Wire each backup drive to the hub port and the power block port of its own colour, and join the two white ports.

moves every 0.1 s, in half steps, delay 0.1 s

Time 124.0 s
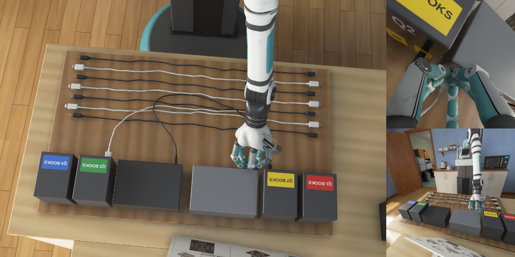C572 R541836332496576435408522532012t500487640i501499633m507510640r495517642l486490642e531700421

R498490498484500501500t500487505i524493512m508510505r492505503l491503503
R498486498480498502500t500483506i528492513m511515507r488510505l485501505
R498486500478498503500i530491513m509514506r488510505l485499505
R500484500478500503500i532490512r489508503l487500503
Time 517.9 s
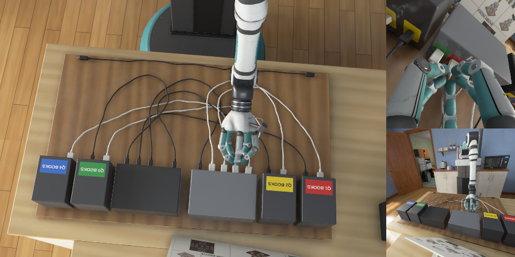C572 R531837337494550414406527522014t500482644i514495642m509512643r493510642l485495643e529708419

R499506486r491512507
R497504486r491512506l497499501
R496502493m501501500r496505502
R497500497r500499500
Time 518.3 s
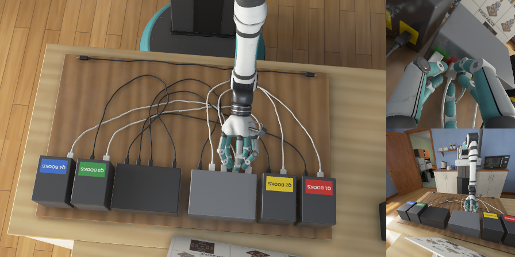C572 R531837334494550414406527522032t500477647i522493647m513518646r484522648l479493647e528710418

Rr502497499
hold
Rm501501501r502498499
Rt500502500i498501500m500500501r503497499l501501500
Rt500506499i495502500m497497500r504495499l505502500
Rt500506500m497496500l508503500
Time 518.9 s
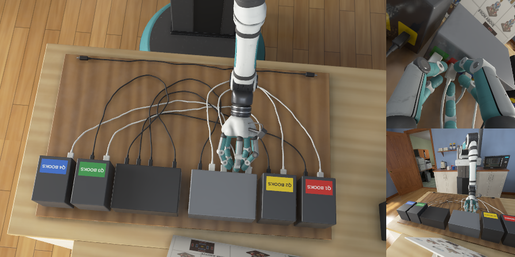C572 R531837334494550414406527522030t500477647i522493647m514518647r486519647l478493646e528710418

Rt500505500i495502500m497496500r503496500l505501500
Rt500505500i495502500m497496500r500501500l500500499
Ri495501500m497496500r500501500l499500499
R500500500t500504498i495501497m497496497r504495497l508503497
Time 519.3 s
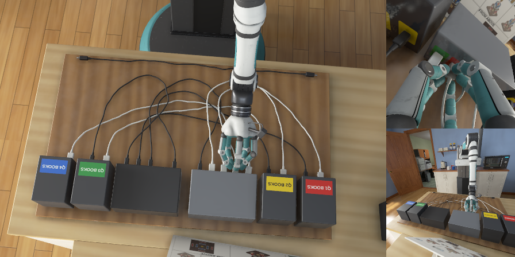C572 R531838334494550414406527522019t500484647i516495647m510514647r489515647l482494647e528710418

Rt500511494i486504491m491487491r511485491l519506491
Rt500516490i479507485m486480484r516478485l527508485
Rt500518489i480507486m483478482r516479484l527509482
Rt500519487i480506484m481477479r516479481l528509479
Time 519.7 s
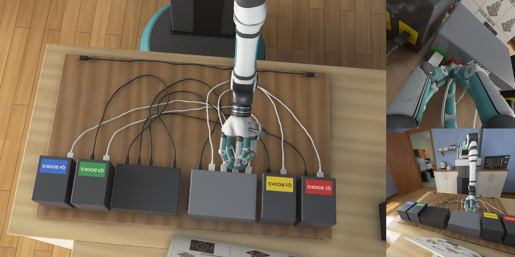C572 R531838334494550414406527522013t500487646i508497643m511512646r491511645l486495646e528710418

Rt500521486i478507483m480476478r517477480l530510478
Ri479507483r518477479l527506480
Ri480507484m481479480r517478480l526505481
Rt500519487i481506485
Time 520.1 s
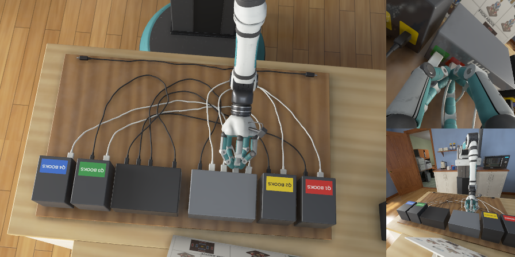C572 R531837334494550414406527522011t500487646i507498642m510509645r491511645l489499644e528710418

Ri482506486m482480481r516479481l525505482
Rt500518488m482481482r516479482l524505483
Ri482506487
R499500494m483481482r516480482
R498500492
hold
R498500490
R497500488t500517489i483506488m483482483r515480483l523504484
R499500488
R499500486
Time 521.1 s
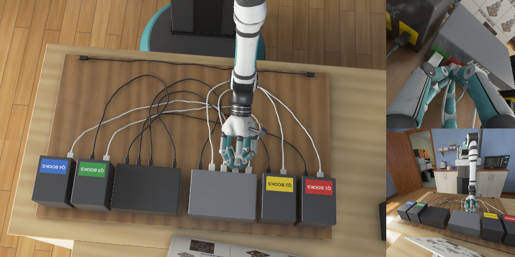C572 R531837334494550414406527522011t500487646i506498642m510509645r491511646l489499644e528710418

hold
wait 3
R499500484i484505488m484482484l523504485
hold
hold
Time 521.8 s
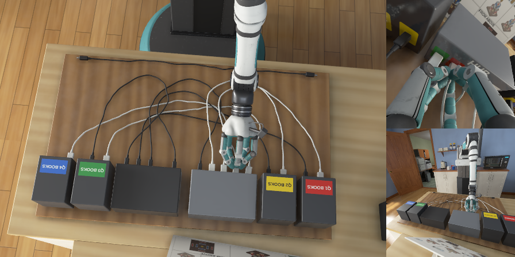C572 R531837334493551414406527523011t500487646i506498642m510509645r491511646l488499644e528709418

R498502482r515481484
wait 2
R497500486
R497500488
R498500492
R499500496
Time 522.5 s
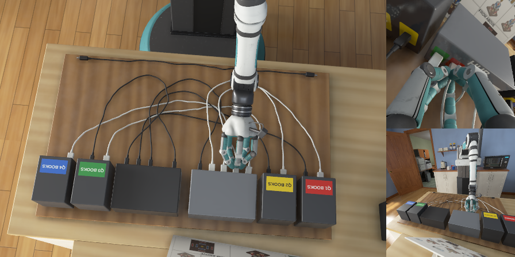C572 R531837334493550414406527523011t500487646i506498642m510509645r491511646l488499644e528709418

R498500498
R498500500
R498500502
hold
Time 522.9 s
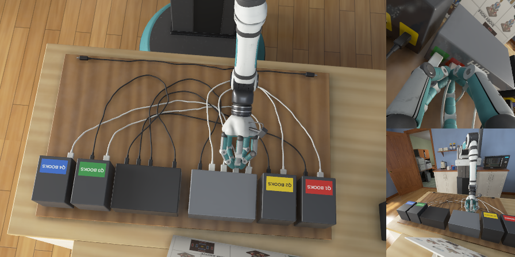C572 R531837334494550414406527523011t500487646i506498642m510509645r491511646l488499645e528709418

hold
R498500502
R499500504t500511493i491503494m488488490r511487490l516502491
Ri492503494
R499502506l515502491
Rr510487490
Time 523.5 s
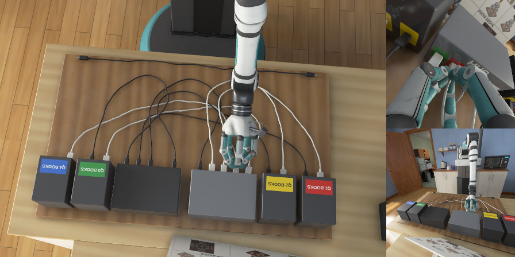C572 R531837334494550414406527522011t500487646i506498642m510509645r491511646l489499645e529709418

Rt500513492i489504493m486487488r512485488l517503489
Rt500515491i487505491m485484486r513483486l520504487
Rt500517490i485505489m483483484r515481484l522505485
Rm484483484r514481484
R499502504t500509493i493503494m488489490r510488489l514502490
R498502502t500496498i508498501m498502497r500501497l498497498
Rt500487501i518494505m504511501r493510501l487494502
R499500504t500486502i519494506m506514502r492512502l484493503
R499500506t500489502m506514503l486494503
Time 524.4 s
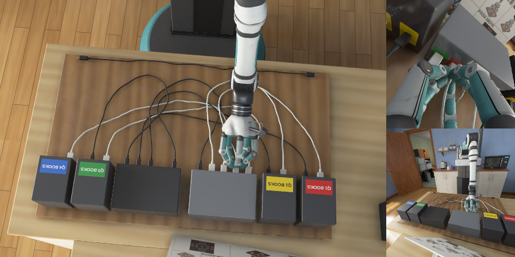C572 R531837334494550413406527522017t500483645i511496642m511512644r490513644l486496644e528709418

R500500508t500496500i507498501m503506501r497505501l494497501
R501502514m501501500r499501500l499500500
R500502518
R501500522
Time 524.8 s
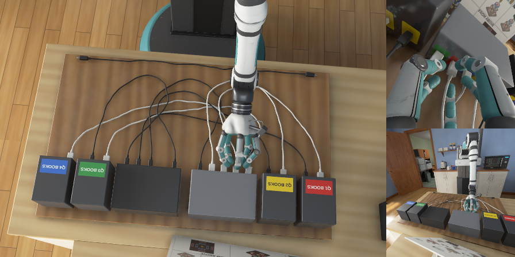C572 R532837336494550414406527522039t500473646i525492646m516523647r484522647l474491647e529709419

R501496524
R502492528
R500486529
R500480529
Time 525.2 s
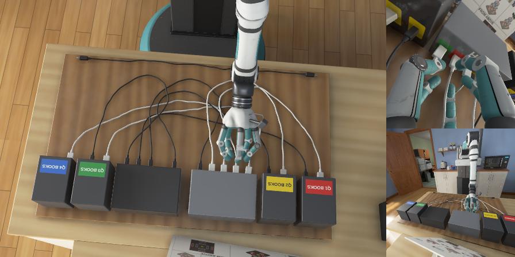C572 R532836341494550414406527522039t500473646i526491646m516523647r484522647l474492647e530707419

R500476529
R502470530
R503466532
R506454536500496500500
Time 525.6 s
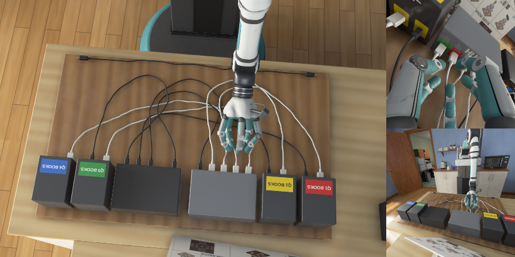C572 R532831347494550414406527522039t500473646i526491646m516523647r484522647l474492647e531700421

R512444538502488500500
R519446541502478500500
R523458542504468501500
R526472546506464501500
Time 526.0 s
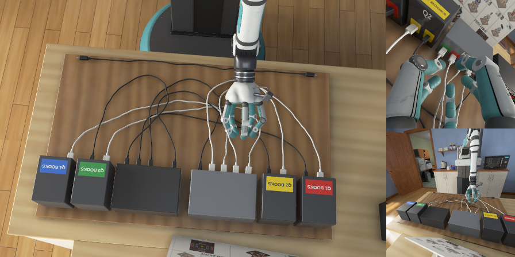C572 R535820355501551414405527514039t500473646i526491646m516522647r484522647l474492647e530688425

R527484549506464501500
R527492551506462501500
R526494554506462501500
R526494554504462501500
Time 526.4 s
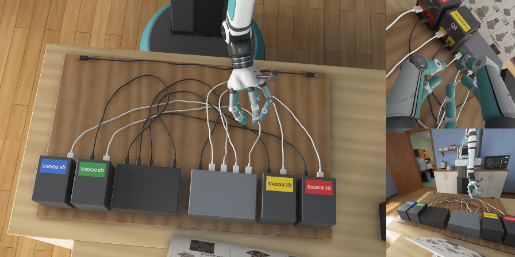C572 R542816365523555420404526490039t500473646i526491646m516522647r484522647l474492647e525681427

R526498556504462501500
R528500553504462501500
R528500553505462503500
R526500554505462503500
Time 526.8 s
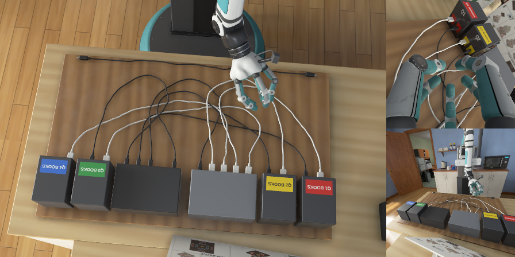C572 R549815377543558431410525465039t500473646i526491646m516522647r484522647l474492647e521678428

R526500554505462503500
R528502553505464503500
R528502553505464503500
R528504553505462503500
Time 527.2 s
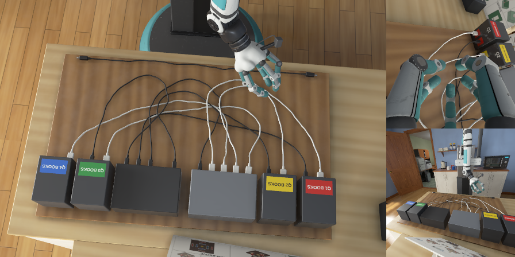C572 R555814389558561447422524443039t500473646i526491646m516522647r484522647l474492647e518675429

R527504551503462505500
R529506551503462505500
R532508553503462503500
R531512551503464503500
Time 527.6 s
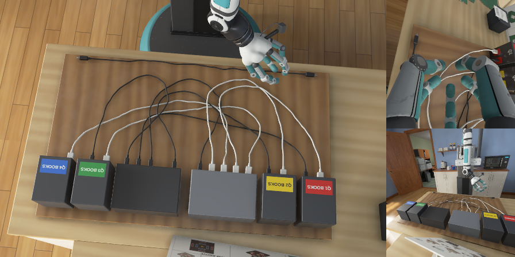C572 R562815401568565466439523424039t500473646i526491646m516522647r484522647l474492647e518674430

R533518548503464505500
R532528544501464506500
R532538536501466504500
R527548523501476504500
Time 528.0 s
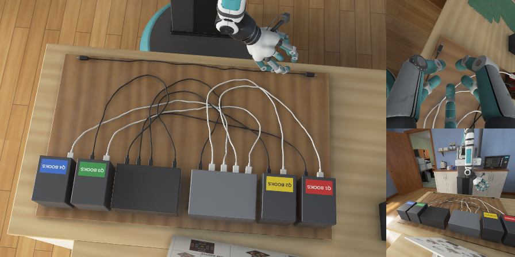C572 R569819411572568486461523411039t500473646i526491646m516522647r484522647l474492647e522676430

R521552510500486502500
R515546503
R510536500
R504520501
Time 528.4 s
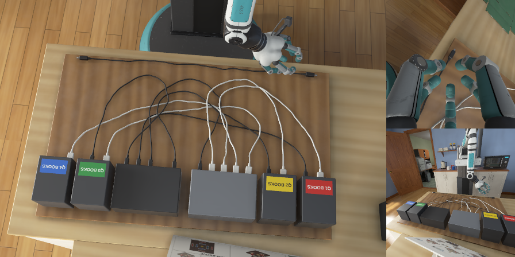C572 R574829414572569495472522407039t500473646i526491646m516522647r484522647l474492647e527685426

hold
hold
R515504501500502500500
R532510497
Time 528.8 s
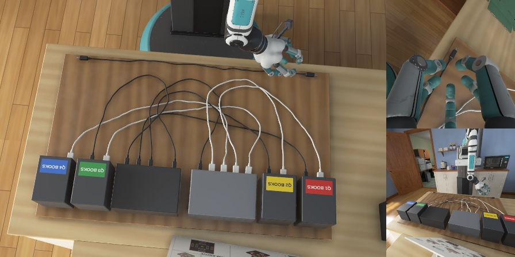C572 R575832414572569495472522407039t500473646i526491646m516522647r484522647l474492647e528687425

R550514495500504500500
R558516496500506502500
R558520496
R551526497
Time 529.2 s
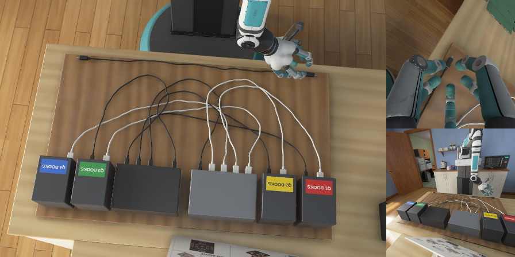C572 R585834413571570493469523408039t500473646i526491646m516522647r484522647l474492647e537690426

R534532497
R518534498
R508528500
R503522503
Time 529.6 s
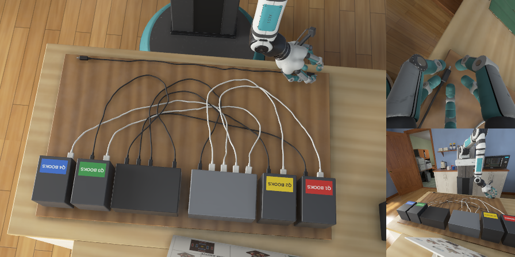C572 R593840412571570493469523408039t500473646i526491646m516522647r484522647l474492647e544696427

R500512500
hold
hold
Rl497501501
Rr496502502
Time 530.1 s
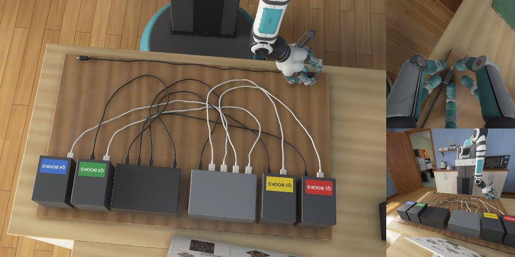C572 R594843412571570493468522408037t500473646i526491646m516522647r486521646l476491646e545698426

hold
Rr496503502l496501501
Rr495503502
hold
Rr494503502l495501501
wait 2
R499504504r493504503l495501502
Rt500501500i499501500m499498500r497500502l499501501
R498506502t500505500i495502500m497495500r501496501l503502501
R500510500t500508500i492503500m495493500r504493500l507502500
R500510500t500510500i490503500m493491500r505492500l509503500
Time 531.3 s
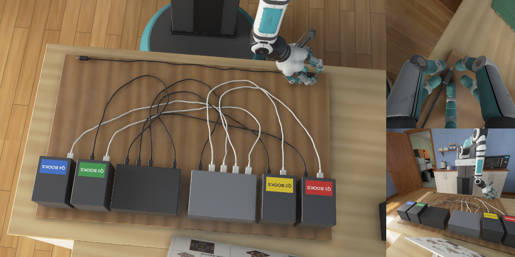C572 R594843412571570492468522408035t500474646i525492646m516521647r487520646l476492646e545698426

R498508500t500510500i490503500m495494500r502496500l509504500
R498508500t500505500i495502500m496495499r497501500l497501500
Rt500500499i499500499m499498499r499497500l500503500
Rt500502498i495502496m496495496r502493497l504505497
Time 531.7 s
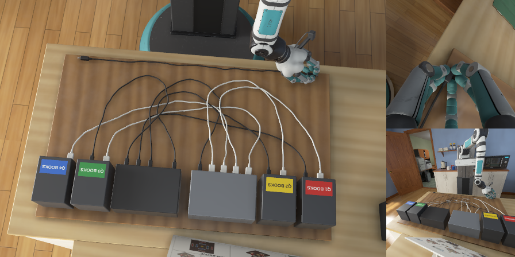C572 R594844412571570493469523408016t500485647i514495647m509513647r493515646l485491646e545700426

Rt500507495i488504492m492489492r506487493l512508493
Rt500513493i482506488m489485488r510482488l518510488
Rt500510494i486505490
Rt500502499i496502498m497496498r502490496l507507496
